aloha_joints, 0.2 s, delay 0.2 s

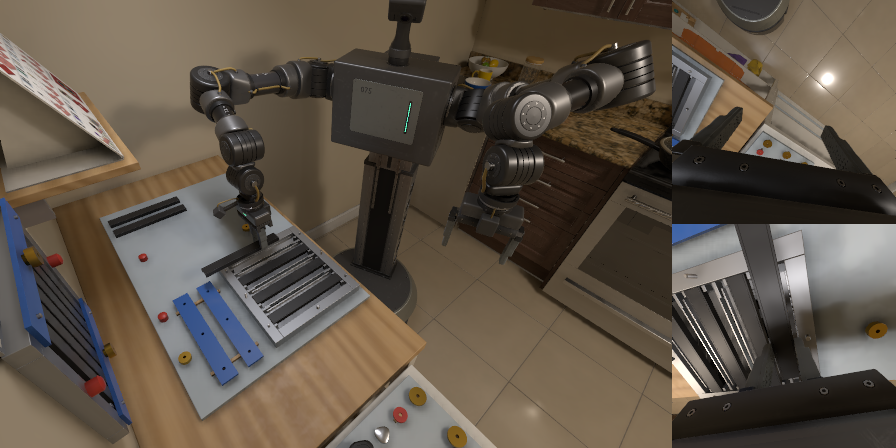R joints 98 27 -109 93 -68 8 1, 562 -194 941, 3 10 -99, -42 -90 -10, 29. L joints 133 38 -131 102 -72 30 147, 517 345 1119, 0 0 -100, 0 100 0, 110. Torso joints 757. Base. Camera 1106 262 1621, -69 -28 -66, -41 91 4
[2.323, 0.663, -2.282, 1.780, -1.260, 0.517, 2.560, 1.00, 1.715, 0.475, -1.901, 1.624, -1.196, 0.132, 0.020, 0.26, 0.757, 0.000, 0.000, 0.000]

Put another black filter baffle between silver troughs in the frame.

[2.323, 0.663, -2.282, 1.780, -1.260, 0.517, 2.559, 1.00, 1.675, 0.263, -1.834, 1.530, -1.191, 0.112, 0.147, 0.18, 0.757, 0.000, 0.000, 0.001]
